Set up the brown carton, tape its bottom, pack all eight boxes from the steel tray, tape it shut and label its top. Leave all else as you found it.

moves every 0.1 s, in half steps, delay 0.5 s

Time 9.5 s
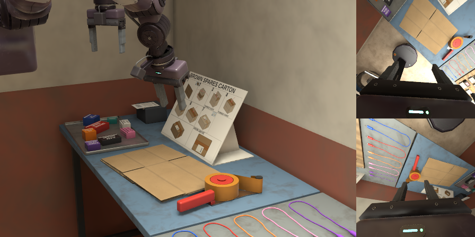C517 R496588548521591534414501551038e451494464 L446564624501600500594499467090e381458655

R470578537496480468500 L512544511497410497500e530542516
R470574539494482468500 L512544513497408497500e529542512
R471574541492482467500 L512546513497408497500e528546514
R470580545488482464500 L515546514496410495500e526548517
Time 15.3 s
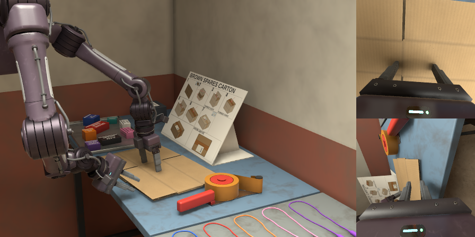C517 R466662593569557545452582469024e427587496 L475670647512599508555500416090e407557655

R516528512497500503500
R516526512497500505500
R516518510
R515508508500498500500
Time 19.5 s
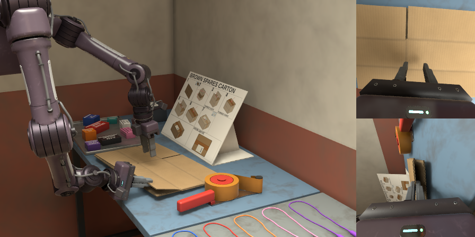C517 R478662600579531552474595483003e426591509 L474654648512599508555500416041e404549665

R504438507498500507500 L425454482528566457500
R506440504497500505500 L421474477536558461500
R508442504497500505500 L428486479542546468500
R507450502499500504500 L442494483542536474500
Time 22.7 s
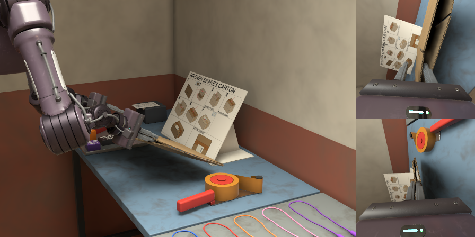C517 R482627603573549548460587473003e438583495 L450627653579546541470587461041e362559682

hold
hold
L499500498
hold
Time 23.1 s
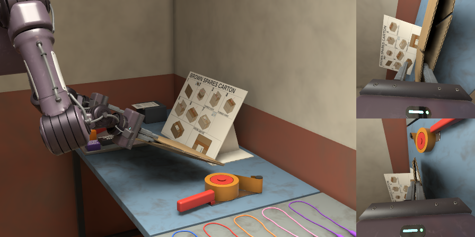C517 R482627603573548548460588473003e438583495 L450627653579546541470587460041e362559682

R496498499
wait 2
L499500496502500499460
L499504496
L496508495
L496510493
L496510493
R497496499 L496504495499500498500
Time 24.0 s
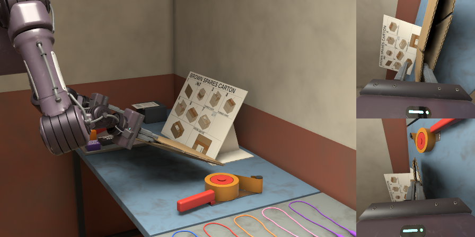C517 R482627603573548548460588473003e438583495 L450627653579546541470587461041e362559682

R498484501 L499492496492496496500
R501468502501498504500 L499476498485492492500
R506444511499498509500 L504454505472486490500
R514424519494498514500 L509438510462480491500
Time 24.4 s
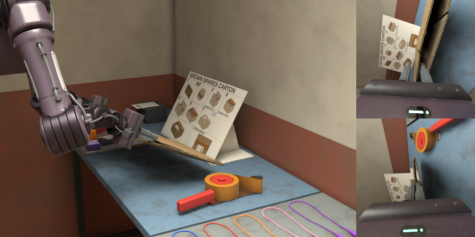C517 R482627603573548548460588474003e438583495 L450629653579546541470587461018e362560681

R519424526493498517500 L515436514459478496500
R519432527492500519500 L518440515461480498500
R519440527493500519500 L518448515465482501500
R516454522495498516500e497510543 L516458512471484501500
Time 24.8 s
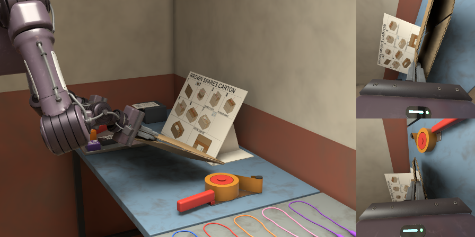C517 R482624603573549548459587473003e439583495 L449628652579546541474585455003e361560681

R512464519494498514500e486518549 L511468509475486502500e462502493
R510468520494498514500e480522557 L511472507475486502500e470520484
R511470522494498514500e481518565 L511472509475484502500
R514472525495500516500e483516573 L514472512473480500500
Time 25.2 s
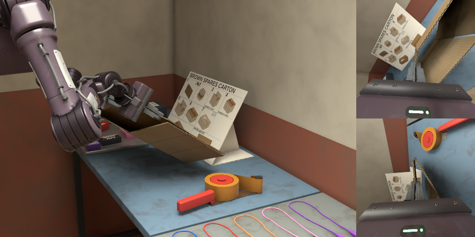C517 R487609608566562543448579466003e444583500 L453615655573555539486569429003e354551687

R515478527495500516500 L515476514471476501500
R515478527495498516500 L514476512471474501500
R507476529494500514500 L508478512467466496500
R497476530495500512500 L501478510465456490500
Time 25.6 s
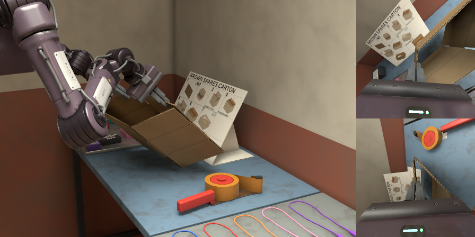C517 R491601613558572538440570461003e445585509 L456607658567565536494553416003e345551686

R488480529 L494482508468450485500
R481484525 L490486507469448481500
R477490526 L488492508470448478500
R476496529 L488498510471448480500e493524471
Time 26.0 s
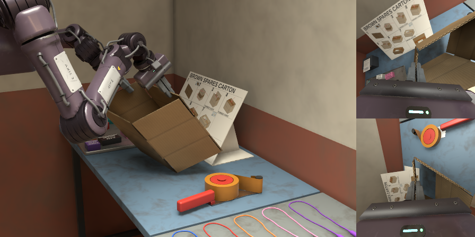C517 R495595619550580533433560457003e443587524 L459602662560573533509535407003e349564679

R476504531 L490504514471448480500e490518474
R477510533 L491508518471448480500
R475516533 L490514522471448480500
R472520532 L491518524471450480500
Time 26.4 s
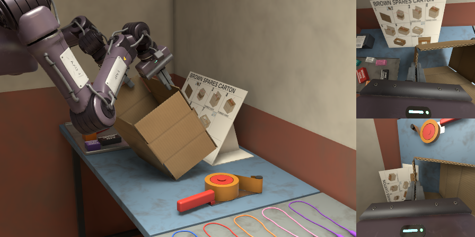C517 R493591627546584530430555455003e447585533 L458599665555576535544509411003e353576667

R474522529 L491518524476456483500
R479520526 L490518522479462486500
R484516516 L492514515484472490500
R490510507 L497510509490480495500
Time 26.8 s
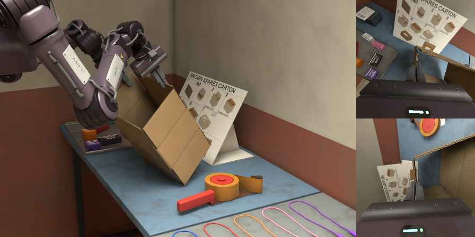C517 R488592634546583531430555455003e448583537 L456600668553576539574482436003e350581661

R496504501
L500500500
L500498500499496498500
hold
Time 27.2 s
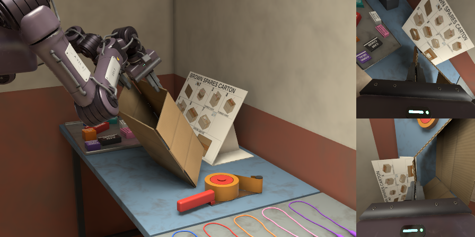C517 R483598641546584531430555455003e447582542 L454604674550577540586461468003e345581659

R498494494 L498492501503504501500
R498486492 L494488500508512504500e504494511
R497480490 L489484497515522508500e501490516
R499474490 L487480498521532514500e502492512
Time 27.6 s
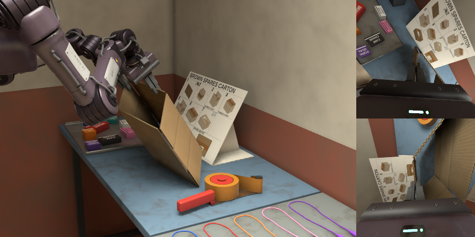C517 R482599643546583531430555455003e447582543 L454605675548578541588458476003e345582658

R498472486 L486480496524538515500e501490510
R499474484 L484480497524540517500e500486519
R497478484 L484484497524540517500e498482526
R498482486 L485486500524540517500e494468540
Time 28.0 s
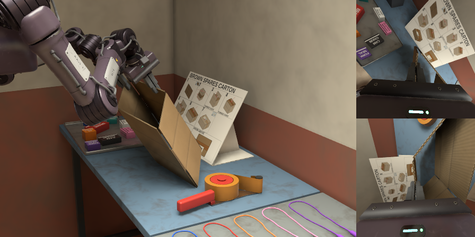C517 R482598643546584531430555455003e447582543 L453604675549577540587460471003e344581659

R499486490 L489490504524538517500e491462545
R498488494 L489494506522534516500e491464537
L493496504516526512500e493476523
L494498502511516507500
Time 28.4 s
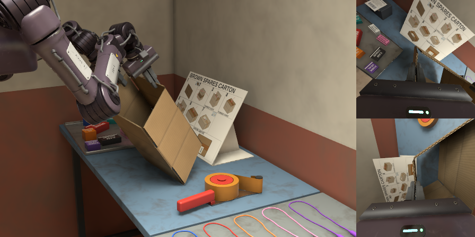C517 R482593641546583531430555455003e449581542 L450600675552576539578475443003e342578663

L497498497506508504500
hold
hold
R499496496500500500500
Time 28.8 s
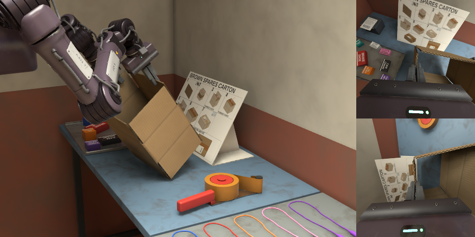C517 R482591640545584531429555455003e450581542 L448598676555575537560495420003e339571671

hold
R499498496
hold
hold
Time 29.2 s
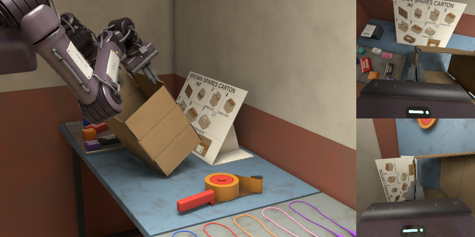C517 R481590640545584531429555455003e450581542 L447598677555575536554501416003e339569673

hold
R500498494 L499498496
hold
L499498496
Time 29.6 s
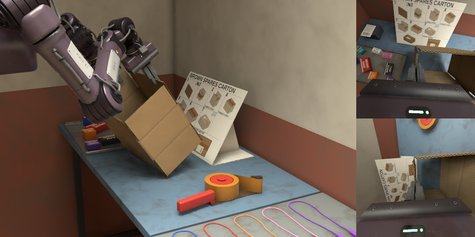C517 R481590640545584531429555455003e450580542 L447598677555575536554501416003e339569673

hold
hold
R499496496 L499498498500500500530
hold
R499498496500500500500
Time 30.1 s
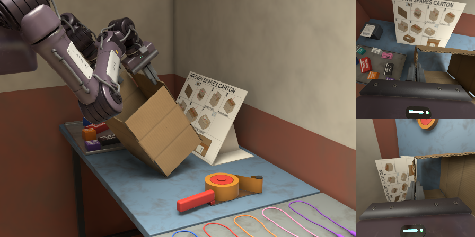C517 R482590639545584531429555455003e450581542 L447598676555575536554501416003e339569673

hold
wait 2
L494492494
L485480486e509500503
L477466480e516488518
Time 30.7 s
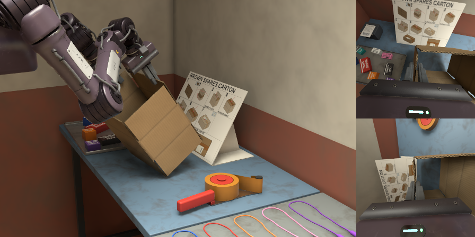C517 R482590639545584530429555455003e450580542 L448598677555575536554501416018e339569673

L472456478502502499500e518458538
R499486496 L467460477503502501500e511426560
R499464496 L469472481e504416558
R497448497 L477484486e501438537
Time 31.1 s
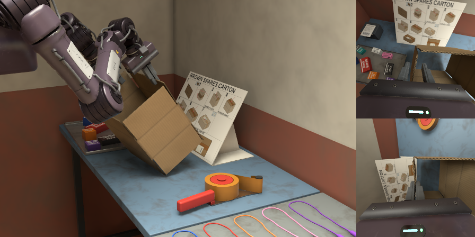C517 R482590639545584530429555455003e450580542 L447597676555576536554501416033e339569673

R497448497 L487492492e500472515
R499460498
R499478498
R499494496
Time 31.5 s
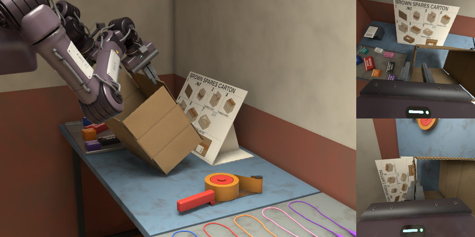C517 R482589639546584530429555455003e451580542 L441589672556575536553502415033e341560680

hold
hold
B499503500
B494511501
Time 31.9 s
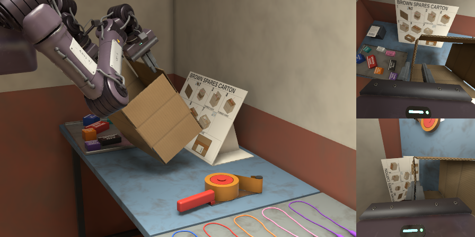C517 R482579639545584530429554455003e454577545 L438587671555575536553502415033e340551685

B488523502
B482535504
B478543505
B476547505
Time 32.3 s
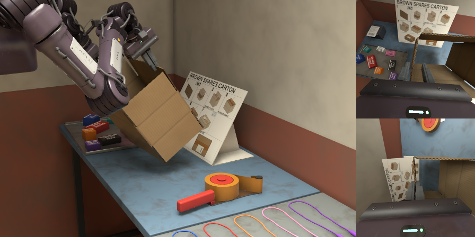C517 R482579639545584530429555455003e454577545 L438587671555575536553502415033e340551685

B476547504
L505500496 B478542504
B483534503
B489523502
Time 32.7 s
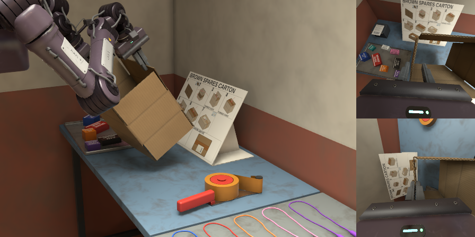C517 R471579646545584531430554454003e445577551 L427587677554575537554503416033e330551691

B495510501
hold
hold
hold
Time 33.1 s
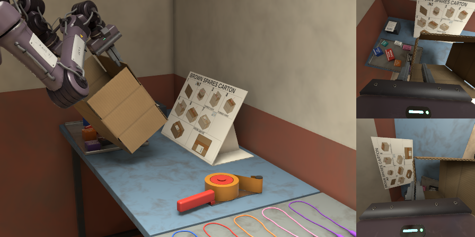C517 R448579661545584531431555453003e426577564 L404588691554575537555502416033e309551702

hold
hold
hold
hold
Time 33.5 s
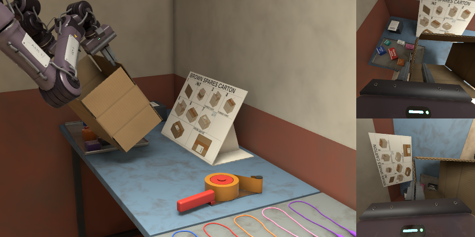C517 R446579662545584531430555453003e420577568 L402588693554575537555502416033e304552705

hold
hold
R523498495496500508500
R541500491490502514500
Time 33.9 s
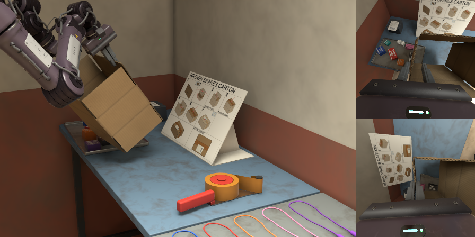C517 R445579662545584531431555453003e420577568 L401588693554575537555502417033e303551705

R550504473490502516500
R554504453492502515500
R552510439492504515500
R549516436492504513500
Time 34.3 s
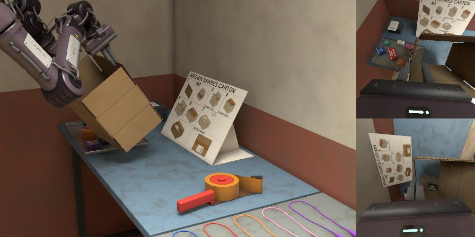C517 R446579662544584531430554453003e420577568 L402588693554575537555502416033e303552705

R545526437491504511500
R544534442493504511500
R544540446494502513500 L497498499
R544542452492502513500
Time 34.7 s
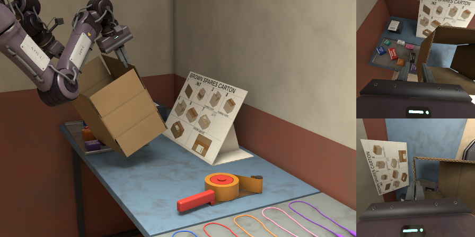C517 R458580656533591523424541450003e417578571 L401588693554575537555502417033e303551705

R543546463490502514500
R545548477490502516500
R551546501491502518500
R553540521490502520500
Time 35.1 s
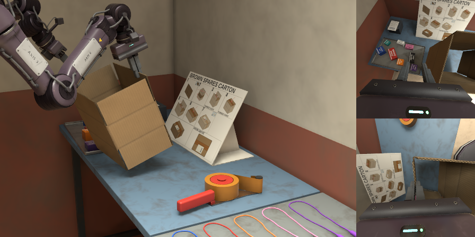C517 R468587643525595517419530449003e415580568 L401588693554575537555502416033e303551705

R550534530488500521500
R545532530487500519500
R534524521492500513500
R518512511499500509500
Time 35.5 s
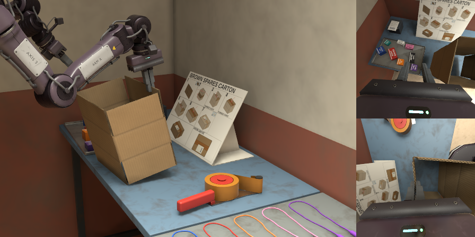C517 R479598636514599508416516449003e415580569 L401587693554575538555502416033e303551705

R504506501501500504500
hold
hold
hold
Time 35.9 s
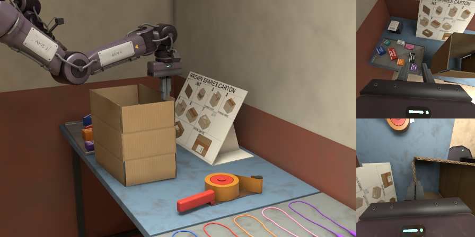C517 R490607643498600498415497448003e423566583 L402588693554575537555502417033e303551705

L525512498499510504468e510494505
L551524496499522509500e521488512
L575528497501542516500e540494513
L591528496505562522500
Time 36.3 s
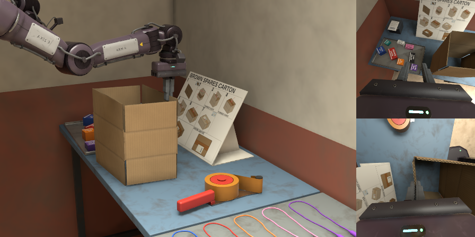C517 R491607644496600497415495448003e425560587 L401587693554575538555502416033e303551705

L600524497512576524500
L600518497516584522500
L598512498517588520500e607482499
L594508499518588517500e613464498
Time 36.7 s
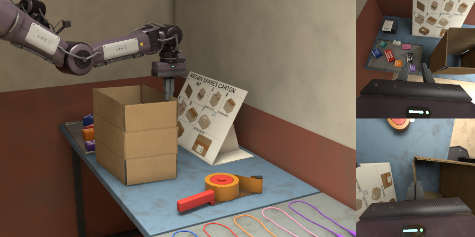C517 R491607644496600497415495448003e426560587 L408591693554578531544504410033e305550706

L588506499519586513500e613456491
L579510498516584512500e610446484
L558516498515570508500
L540522494513552502500
